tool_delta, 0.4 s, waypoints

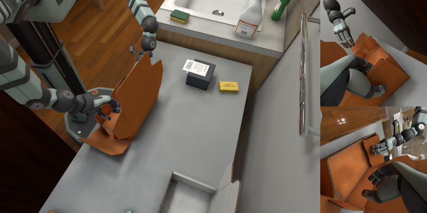R -185 647 378, 38 90 -22, 46 2 89, 23, tips 12 21 105, 18 57 105, 3 57 105, -11 57 102. L -116 721 575, -10 97 -21, 39 23 89, 33, tips 12 -18 104, 17 -62 105, 3 -65 105, -11 -73 102. Base. Camera 773, 0 84 54, 100 0 0

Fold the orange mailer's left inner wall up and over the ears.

R496545494491513528499t500500500i500500501m500500500r500499499 L500500506489500500485t501491499i500505500m500501500r500503500 B500500500
